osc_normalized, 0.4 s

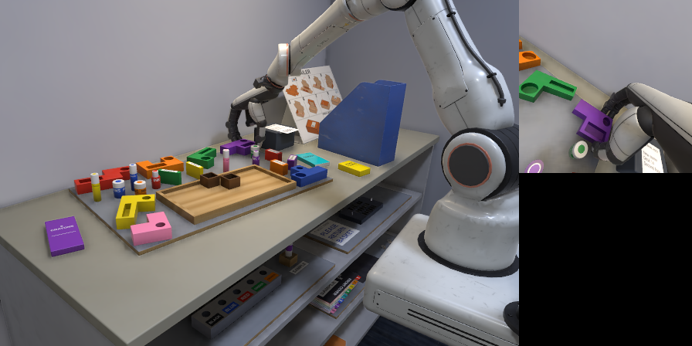R 737 -214 794, -1 1 -100, 100 -9 -1, 65, tips 21 23 176, 34 109 178, 9 109 178, -14 58 82, -31 58 75. Base. Camera 13 748 1158, 53 -76 -36, -81 -58 3

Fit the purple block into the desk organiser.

[-0.077, 0.100, 0.406, 0.010, -0.004, 0.199, 0.27, 0.000, 0.000, 0.000, 0.000, 0.000, 0.000, 0.000, 0.000, 0.000, 0.002, 0.011, -0.012, -0.003, 0.004, -0.010, 0.000, 0.000, 0.000]
